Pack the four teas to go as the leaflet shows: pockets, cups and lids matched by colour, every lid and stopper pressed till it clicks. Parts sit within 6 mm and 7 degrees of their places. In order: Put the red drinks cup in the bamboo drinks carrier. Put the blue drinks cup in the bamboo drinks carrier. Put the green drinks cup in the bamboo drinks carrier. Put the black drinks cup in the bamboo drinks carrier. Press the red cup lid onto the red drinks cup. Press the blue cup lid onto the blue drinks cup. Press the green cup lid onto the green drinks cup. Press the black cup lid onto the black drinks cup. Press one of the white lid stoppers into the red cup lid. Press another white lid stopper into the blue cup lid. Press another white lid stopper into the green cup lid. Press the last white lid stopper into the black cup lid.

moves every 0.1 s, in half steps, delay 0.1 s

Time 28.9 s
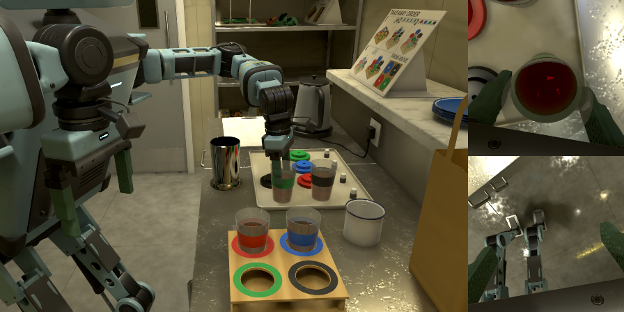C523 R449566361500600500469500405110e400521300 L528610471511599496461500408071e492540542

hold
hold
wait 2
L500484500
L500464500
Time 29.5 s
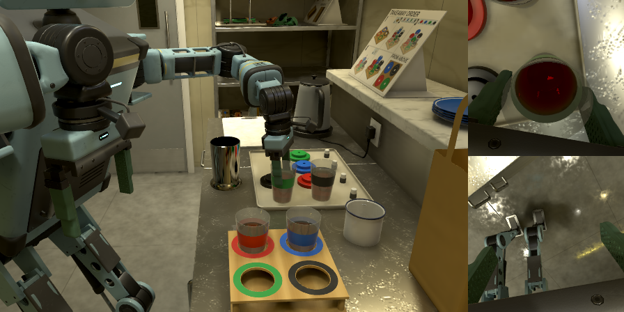C523 R449566361500600500469500405110e400521300 L528609471511599496461500408071e492540542

L499440494
L494424485e503468494
L490416467e511462479
L487420446500502500500e516460466
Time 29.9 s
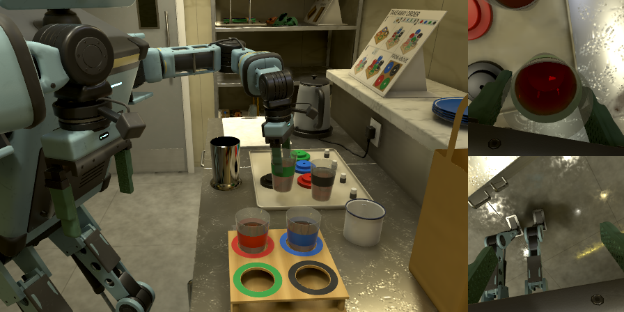C523 R449566361500600500469500405110e400521300 L527597468511599495461500408071e493534541

L481436427500506500500
L479452413500510500500
L476470404500512500500
L474476400500510500500e527484415
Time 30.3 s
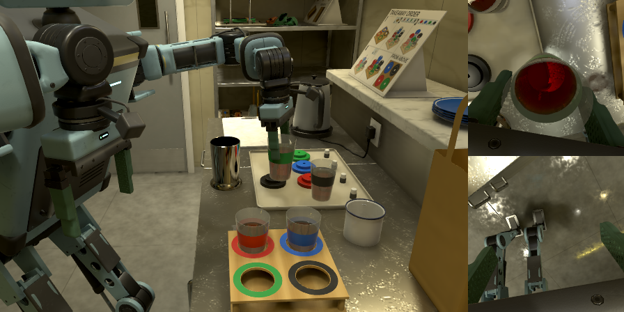C523 R449566361500600500469500405110e400520300 L523584452511599495456500410071e499528527

L472480398500510500500e521478412
L474480400498508498500
L474480400498508498500
L474482400500508500500
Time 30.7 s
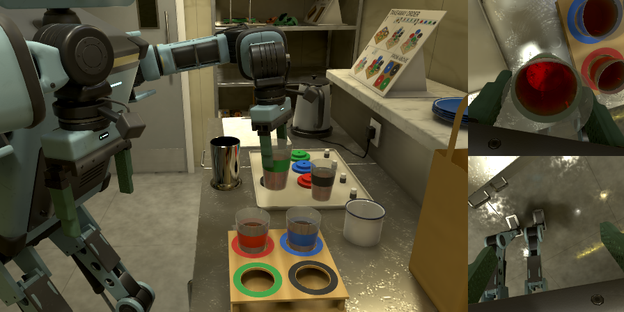C523 R449566361500600500469500405110e400520300 L517579427511599494449500414071e503525507

L474482400500508500500
L474482400498510500500e494488404
L474482400498510500500e486484402
L474482400500508500500
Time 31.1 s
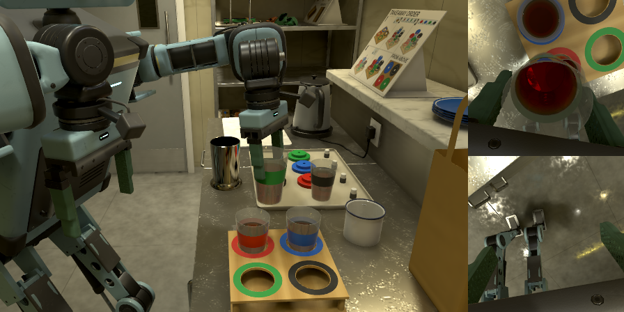C523 R449566361500600500469500405110e400520300 L512576408510599493444500417071e501523486

L474492400500510498500
L476514404500512498500
L481542423
L487570446498502500500e484534448
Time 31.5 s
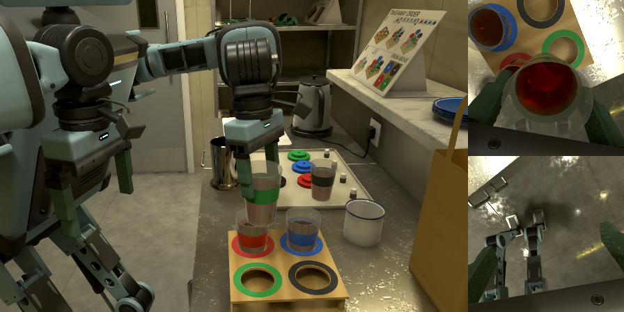C523 R449566360500600500469500405110e400520301 L506578385510599493438501421071e496525466

L495582473
L499574492
L502554500
L500538502
